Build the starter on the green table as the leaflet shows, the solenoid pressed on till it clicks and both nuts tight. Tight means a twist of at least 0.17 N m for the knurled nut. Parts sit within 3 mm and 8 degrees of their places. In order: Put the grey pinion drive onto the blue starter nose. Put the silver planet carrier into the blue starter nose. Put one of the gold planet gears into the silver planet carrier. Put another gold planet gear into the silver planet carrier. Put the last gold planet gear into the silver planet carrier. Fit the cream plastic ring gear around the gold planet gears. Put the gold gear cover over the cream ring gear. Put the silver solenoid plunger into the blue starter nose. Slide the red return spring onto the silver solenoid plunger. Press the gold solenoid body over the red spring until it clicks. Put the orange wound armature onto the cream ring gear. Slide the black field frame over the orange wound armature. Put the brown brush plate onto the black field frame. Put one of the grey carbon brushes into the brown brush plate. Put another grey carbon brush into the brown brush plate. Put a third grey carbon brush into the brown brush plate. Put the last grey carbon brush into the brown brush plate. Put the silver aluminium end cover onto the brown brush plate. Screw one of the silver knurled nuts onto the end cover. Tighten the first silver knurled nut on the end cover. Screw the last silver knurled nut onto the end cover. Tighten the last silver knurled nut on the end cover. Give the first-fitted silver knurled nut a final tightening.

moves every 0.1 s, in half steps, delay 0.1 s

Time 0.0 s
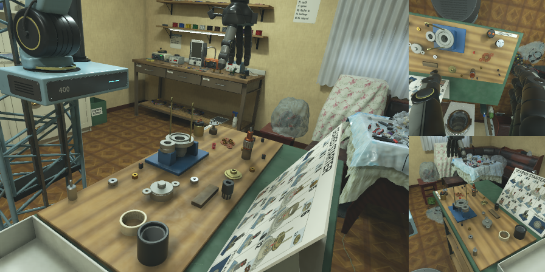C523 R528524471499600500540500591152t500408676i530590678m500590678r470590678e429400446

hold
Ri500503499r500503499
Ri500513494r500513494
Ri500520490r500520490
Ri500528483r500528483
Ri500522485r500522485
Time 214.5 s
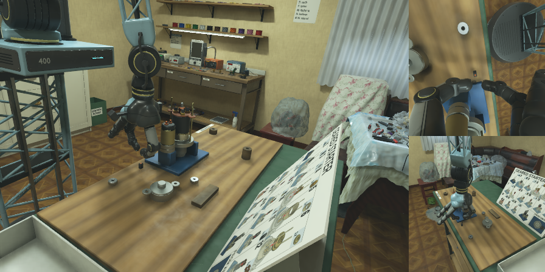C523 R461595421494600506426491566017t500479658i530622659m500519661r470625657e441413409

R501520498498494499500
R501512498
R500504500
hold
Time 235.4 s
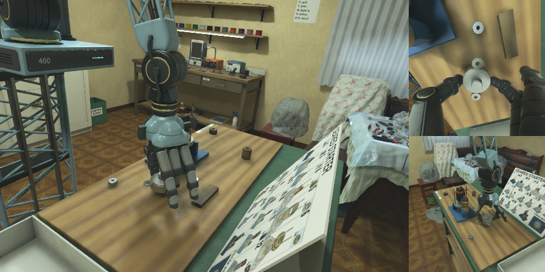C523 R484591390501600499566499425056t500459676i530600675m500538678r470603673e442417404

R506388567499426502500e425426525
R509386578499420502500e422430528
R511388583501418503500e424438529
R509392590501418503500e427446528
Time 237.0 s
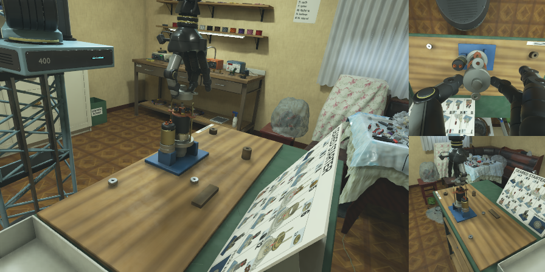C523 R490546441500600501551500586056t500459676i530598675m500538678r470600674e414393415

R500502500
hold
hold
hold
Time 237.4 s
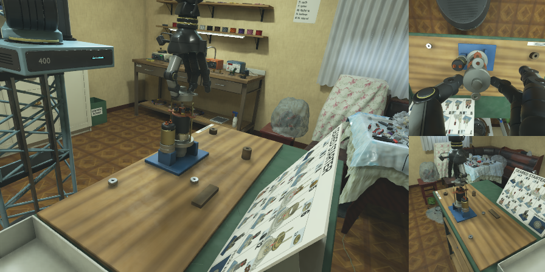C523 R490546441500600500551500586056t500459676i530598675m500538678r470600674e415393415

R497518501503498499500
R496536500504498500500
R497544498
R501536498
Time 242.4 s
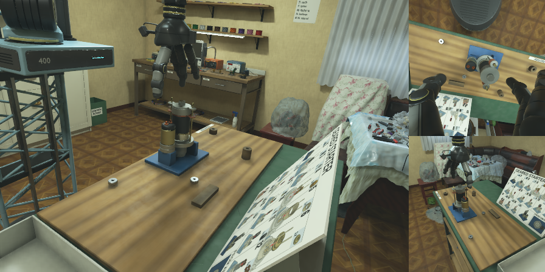C523 R480542430500600502529498596132t500420676i530625657m500576678r470624657e402390410

R423560414497462501500t500507500m500490500
R427568419497464501500t500506500m500489500
R432578424497468501500t500507500m500489500
R437586430498470499500t500508500m500488500
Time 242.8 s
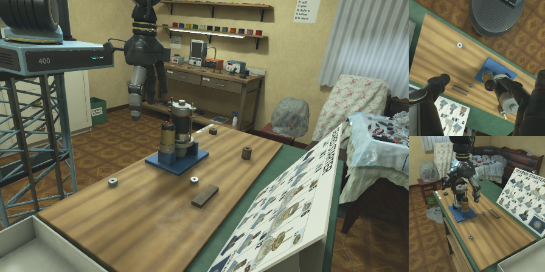C523 R464555413499600501502499600112t500428676i530625657m500563678r470624657e394394399

R442596437498472499500t500508500m500488500
R448602443497474501500t500509500m500488500e525554438
R458610454497476501500t500509500m500489495
R468610464498478499500t500509500m500489490
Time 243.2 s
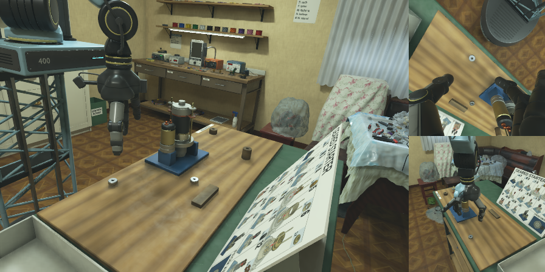C523 R453575400499600501482499598089t500437676i530625657m500549678r470624657e395404386

R478596478498484499500t500509500m500489486
R489576487497490501500t500509500m500490487e553550474
R497550493496494500500t500509498m500490492e540536484
R499532497t500510493m500490496e527524490
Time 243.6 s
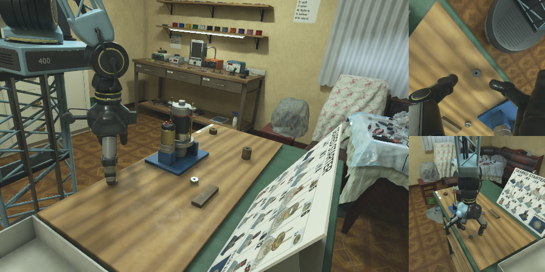C523 R449593396499600501471499596064t500447676i530625657m500534662r470624657e405417376

R500518500498498499500t500511489m500491499e516512496
R500510500t500511485e510508499
Rt500510487
Rt500510492
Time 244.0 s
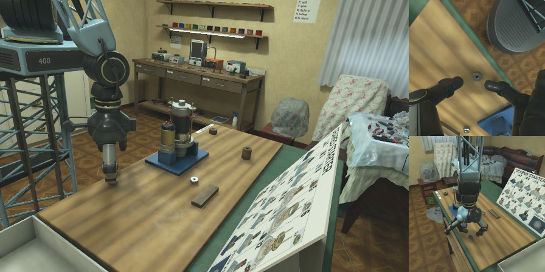C523 R449597396500600500470500595040t500461663i530625657m500525660r470624657e409421375

Rt500508497m500499500
Rt500506500
Rt500505501
Rt500503500m500499499
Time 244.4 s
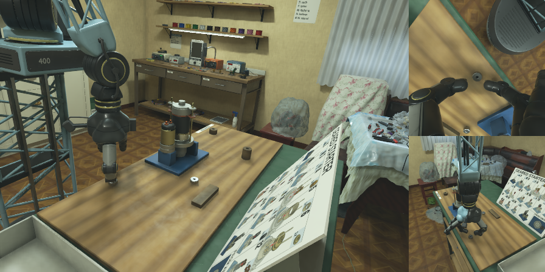C523 R449597396500600500470500595030t500470658i530625657m500524660r470624657e409421375

Rt500504499i500498502m500496498r500498502
Rt500502500i500500499m500500501r500501500
R502504501t500501500i500499501m500498500r500499501
R502518504t500501500i500501499m500502501r500501499
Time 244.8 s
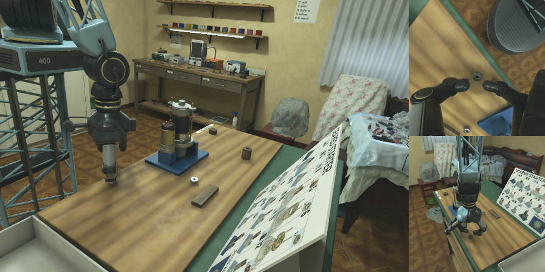C523 R449597396500600500470500595025t500474658i530622659m500522660r470625657e410421375

R501532505i500504497
R500534504i500503497
R499528502i500501499
R500518500
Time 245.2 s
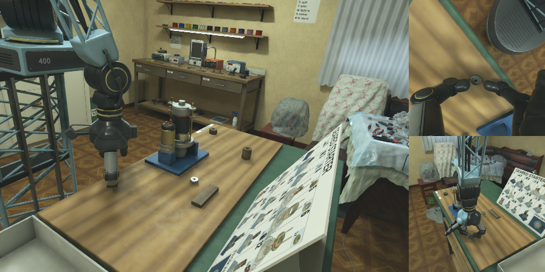C523 R449603397500600500470500595026t500474658i530625657m500523660r470625657e413426372

R501510498
hold
R500502500
hold
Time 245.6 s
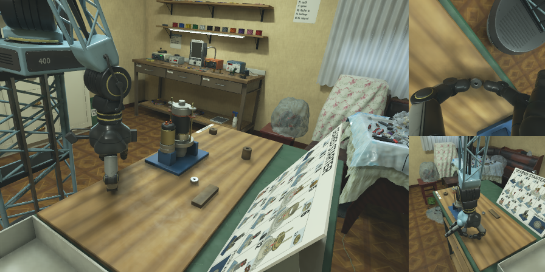C523 R449605396500600500470500595026t500474658i530625657m500523660r470625657e414428371

hold
Rt500502500m500498500
Rt500505500m500495500
hold
Rt500504500m500495500
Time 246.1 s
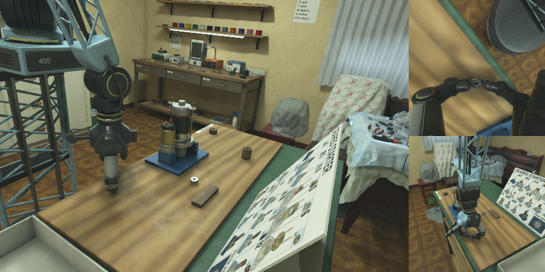C523 R449605396500600500470500595021t500477658i530625657m500521660r470625657e414428371

Rt500499500m500499499
Rt500500499i500498502m500496498r500497503
Rt500502498i500494505m500493496r500493506
Rt500504498i500493506r500493506
Rt500505498i500492506m500493497r500492506
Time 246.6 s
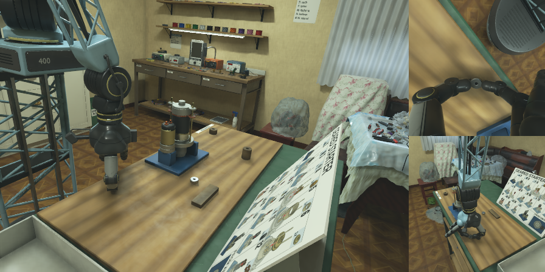C523 R449605396500600500470500595019t500477658i530623659m500519659r470622659e414428371

Rt500503499i500492506m500497499r500492506
Ri500492506r500492506
Ri500492505r500492505
Ri500495503
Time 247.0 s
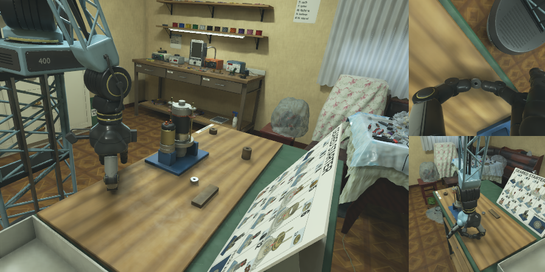C523 R449605396500600500470500595018t500477658i530613666m500518659r470613666e414428371

hold
R500498500
R500496500
R500494500
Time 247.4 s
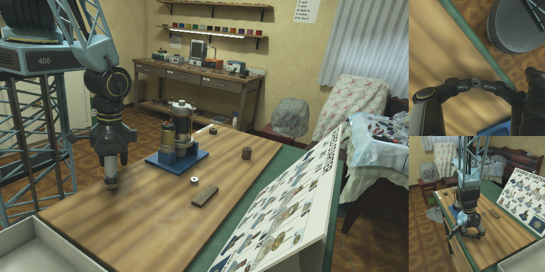C523 R449605396500600500470500595018t500477658i530608669m500518659r470607670e414428371

R499492502t500503498m500496499
R501478503500498500500t500504498i500498501r500499501
R503462507500494500500i500496502m500495498r500497502
R511442516500486500500t500505498i500494503m500493498r500494503e482450534
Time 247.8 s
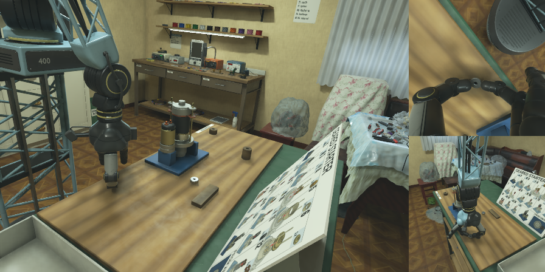C523 R449602397500600500469500595017t500478657i530608670m500518660r470607670e413425373

R517428529500480500500i500493504m500493497r500492504e475444538
R529414545500476500500i500493504r500493504e471438544
R538406560502472501500t500506498i500494503m500492497r500494503e468440546
R544404571501470503500e467446543
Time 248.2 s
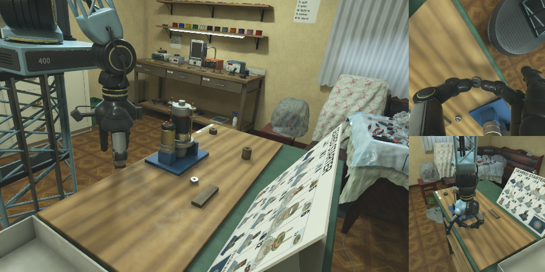C523 R454586404500600500455501589017t500478658i530599674m500518660r470599674e407410384

R547406573502468501500i500497502r500497501e470454538
R548408576502468501500e475462534
R550410577502468501500e480468530
R552414580502468501500e486476527
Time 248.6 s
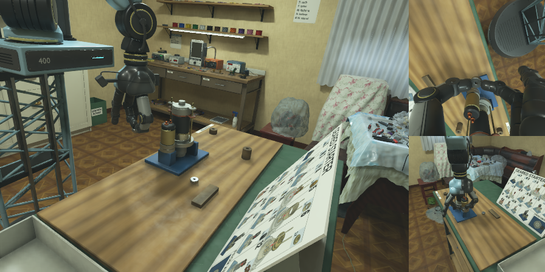C523 R462569417500600499438500579016t500478658i530596676m500518661r470595676e403403390

R555418582503468499500e494482522
R554426584503466499500e504490516
R554434584502464501500e515498509
R547454573502466501500e526508504
